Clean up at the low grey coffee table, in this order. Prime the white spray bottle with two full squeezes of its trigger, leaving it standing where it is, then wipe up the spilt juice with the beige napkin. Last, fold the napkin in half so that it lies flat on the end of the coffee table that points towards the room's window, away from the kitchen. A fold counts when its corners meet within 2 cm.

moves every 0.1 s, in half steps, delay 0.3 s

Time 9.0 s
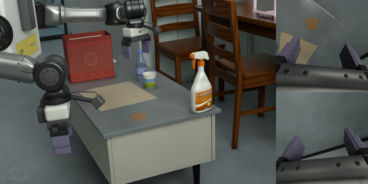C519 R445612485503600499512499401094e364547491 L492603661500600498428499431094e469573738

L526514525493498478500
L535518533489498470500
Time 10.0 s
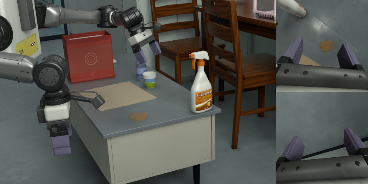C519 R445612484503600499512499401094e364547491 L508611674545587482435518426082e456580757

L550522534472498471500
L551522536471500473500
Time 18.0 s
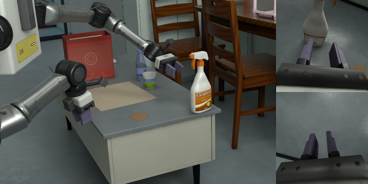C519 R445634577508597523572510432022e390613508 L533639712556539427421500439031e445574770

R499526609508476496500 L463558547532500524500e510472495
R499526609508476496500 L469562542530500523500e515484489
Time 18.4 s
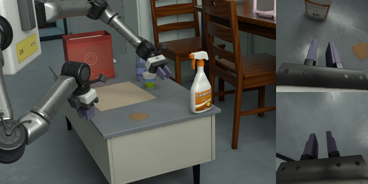C519 R445640601507595529583511445022e401626523 L523649724548563438421500439022e444565773

R499526609507478495500 L472558542530500523500e525492477
R500526608507478495500 L477546533524500518500e516500485
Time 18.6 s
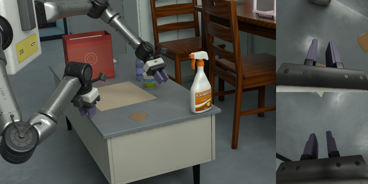C519 R445643612506595532588511453022e406631532 L519656728542573446421500439022e446564771

R499526607507476495500 L483532523515500513500e506506492
R499524607507478495500 L491516511508500506500e503504497
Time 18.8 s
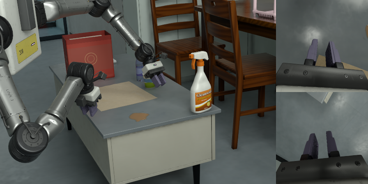C519 R445646624504594534591510460022e409635541 L516662733536581454421500439022e448563769

R498526608508478496500
R499526609508476496500 L500500500
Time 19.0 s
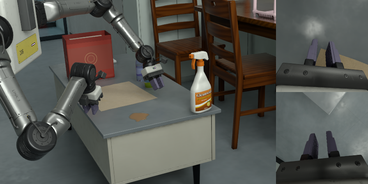C519 R445649638502593537595509471022e413637549 L514666736531586460421500439022e449564768

R499526609507476495500
R499526609507478495500
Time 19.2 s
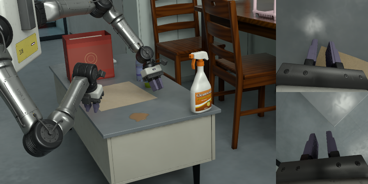C519 R444651646501592539597509476022e416639558 L514667736531586460421500439022e449564768

R499526609507478495500
R499526609507476495500e513498587
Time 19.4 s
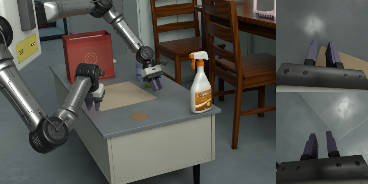C519 R444655660499591541599507487022e418640567 L514667736531586460421500439022e449564768

R499526609507476495500
R498526608508478496500
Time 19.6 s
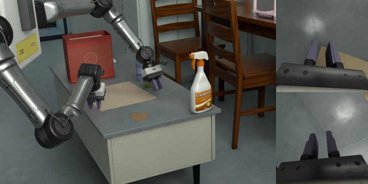C519 R444657669497590543600506493022e421640575 L514667736531586460421500439022e449564768

R500526605508478496500
R501526603508478496500
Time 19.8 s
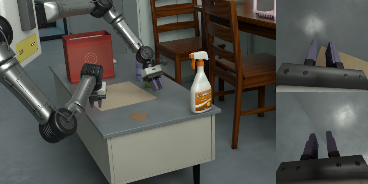C519 R444660684494589545600504505022e422639585 L514667736531586460421500439022e449564768

R500524599507478495500e502480588
R498518582505482497500e499482572
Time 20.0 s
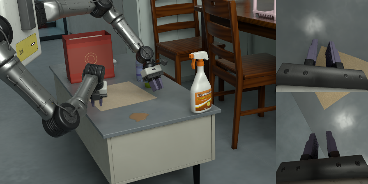C519 R444663695491588546599503513022e423637594 L514667736531586460421500439022e449564768

R499512557504488498500e508480546
R502508525e510486519
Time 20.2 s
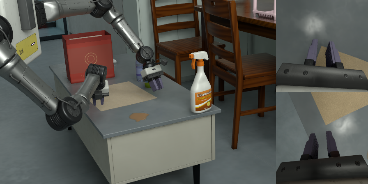C519 R444665702490587547598502519022e424635603 L514667736531586460421500439022e449564768

Re505494504
R501502496
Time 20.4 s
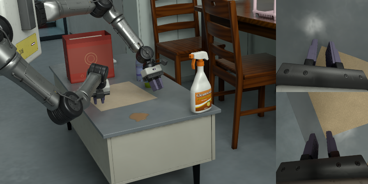C519 R443666709488587548597501524022e424633609 L514667736531586460421500439022e449564768

R498500499
hold
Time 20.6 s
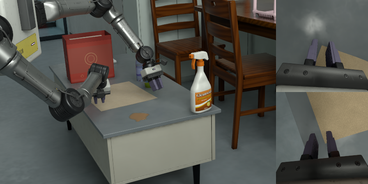C519 R444667710488587548597500524022e425632610 L514666736531586460421500439022e449564768

hold
L499500502
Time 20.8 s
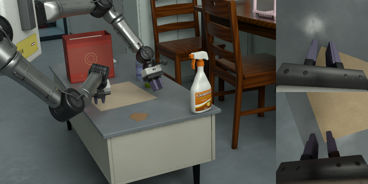C519 R443667710488587548597500524022e425632610 L514667736531586460421500439022e449564768

R502500501
hold
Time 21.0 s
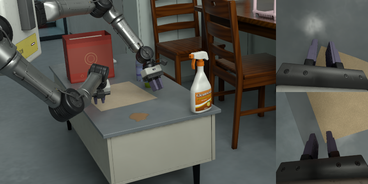C519 R443667710488587548597500524022e425632610 L514667736531586460421500439022e449564768

hold
hold
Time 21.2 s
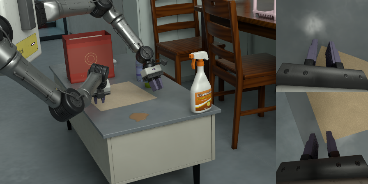C519 R443667710488587548597500524022e425632610 L514667736531586460421500439022e449564768

R500514500 L497516497
R501530498 L494530492e497528500
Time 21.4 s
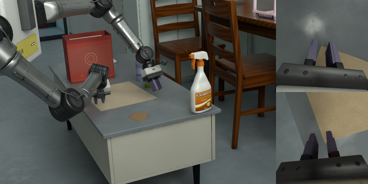C519 R443667710488587548597500524022e425632610 L514667736531586460421500439022e449564768

R500538497e504500495 L492538491e497538500
R500534497e514494493 L495534493e494536500
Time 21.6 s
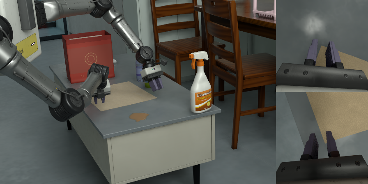C519 R444667711488587548597500524022e425632610 L514667736531586460421500439022e449565768

R503526497e510494495 L498526496e496530499
R503518500501500498497e501498498 L500518500500500500497e497520500
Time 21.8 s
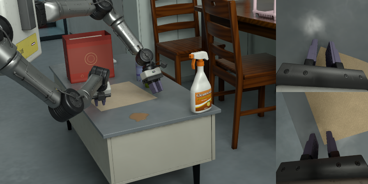C519 R443671710488587548597500524022e425633610 L513671735531586460421500439022e449569768

R503510503 Le496512502
R502504501 L496506499
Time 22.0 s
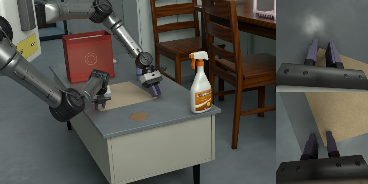C519 R444674710488587548597500524022e426632609 L513675734531586460421500439022e448572768

R503504500 L493506496
R504504498499500502497 L491506495500500500497e493506505
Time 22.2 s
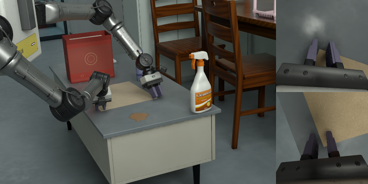C519 R444675710488586549597500524022e426632609 L513675735531586460421500439022e448573768

R506504500 L491506495e493506505
R504504501500500500497 L491506495500500500497e493506505
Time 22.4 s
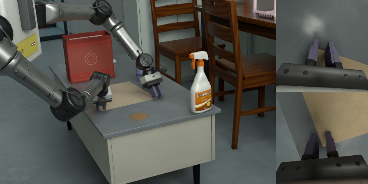C519 R444675710488586549597499524019e426632609 L513675734531586460421500439019e448573768

R503504500 L490506494e493506505
R503504500500500500497 L490506494502500501497e495502503
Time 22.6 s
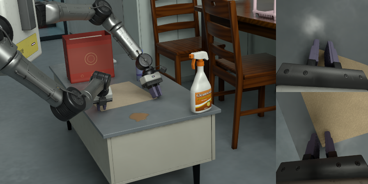C519 R445675711488587549597500524016e426631610 L512675734531586460421500439016e447573769

Le500502500
R500504497499500502497 L493506496500500500497
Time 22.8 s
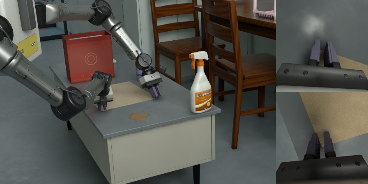C519 R446675711488586549597499524013e427631610 L512675734531586460421500439013e446574769

hold
R498504499500502500497 L496506499500500500497
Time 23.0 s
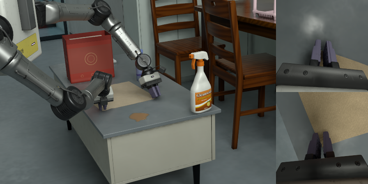C519 R446675711488586549597499524010e427631610 L511675733531587461421500439010e446574769

hold
R497504497500500500500
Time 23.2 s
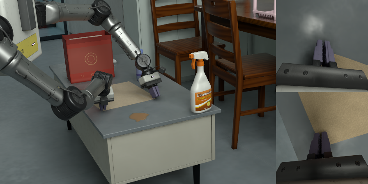C519 R446675711488587549597500524004e427631610 L511675733531586460421500439004e446574770

L497506497
R499500492 L499502492501502498500
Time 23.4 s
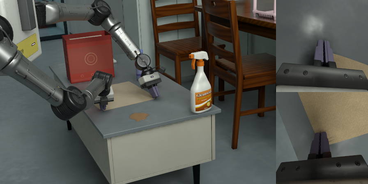C519 R446675711489586549597499523002e427631610 L511675733531586460421500439001e446574770

R501496483500502497507 L501498483501502496507
R507492467501502496500 L508494465501502490500
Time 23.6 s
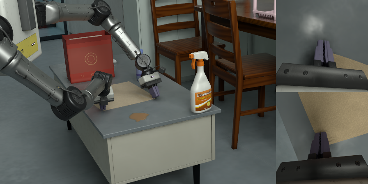C519 R446675711488586549597499524002e427631610 L511675733531586460421500439001e446574770

R515490452502502494500 L516490450499502486500
R523492438505504491500 L524490434500504482500
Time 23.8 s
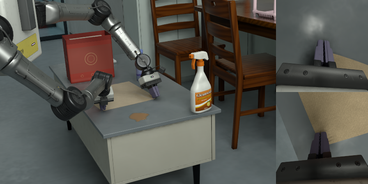C519 R447675709490587549597498523002e427631609 L511675731532586461420502439001e447573769

R530496428505504488500 L529494425501504480500
R531498424503504490500 L530496418501506480500
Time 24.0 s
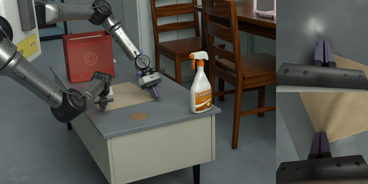C519 R448674705491586550597497523002e428632604 L512674727535585460420505440002e448573768

R528500424503504490500 L529498417501506480500
R514500431505504491500 L521498423501504480500
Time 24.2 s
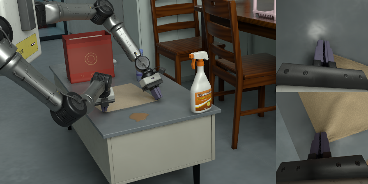C519 R451673698496586551597492521002e429634596 L516673720541582460420511441002e452572764

R496502439504504493500 L509500431501504480500
R476502448502502494500 L487500441500504484500e525496464
